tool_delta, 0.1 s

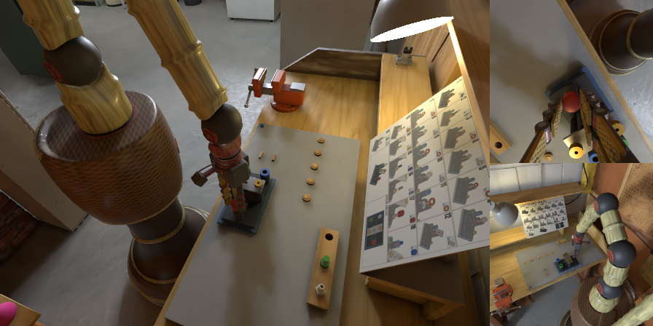R -74 618 415, 0 100 0, -63 0 78, 30. Base. Camera 1522, -6 74 67, 100 8 0

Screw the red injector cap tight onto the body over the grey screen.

R501500502500500553490 B500500500
